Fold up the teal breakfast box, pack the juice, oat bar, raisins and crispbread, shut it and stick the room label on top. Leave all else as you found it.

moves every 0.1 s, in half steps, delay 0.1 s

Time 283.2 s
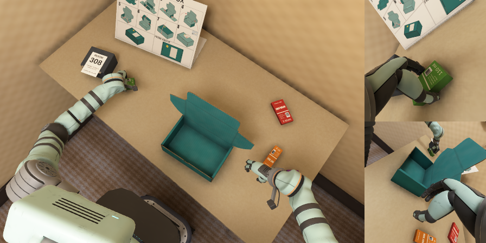C568 R558747297500600500435500576034t513516604i518562605m504563605e574669216 L428781408500600500510500401047t513492604i517433605m504431605e381731328

Lt500495500m500505500
Lt500500501m499505500
Lt500496500i500503500m500501500
Lt501489499i499508499m500502499
Lt501481497i499511499m500504499
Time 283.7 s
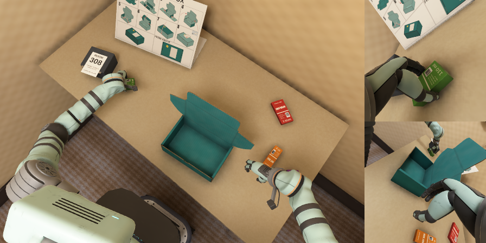C568 R558747297500600500435500576034t513516604i518562605m504563605e574669216 L428781408500600500510500401044t513491605i518433605m503435605e381731328

Lt501481497i499511499m500505499
Lt501481497i500512498m500507499
Li500513498
hold
L499490497
L503454495
L506416487500502500500e486486511
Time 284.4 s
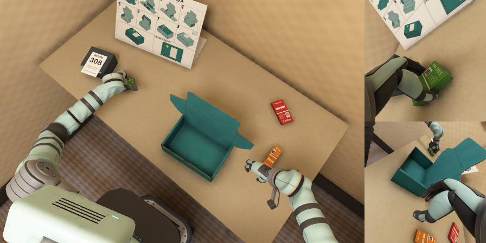C568 R558747297500600500435500576034t513516604i518562605m504563605e574669216 L428780408500600500510500401041t513489605i518435605m503435605e380731328

L524408461500510500500
L543416432498518499500
L556428414500522500500
L564440407499524502500
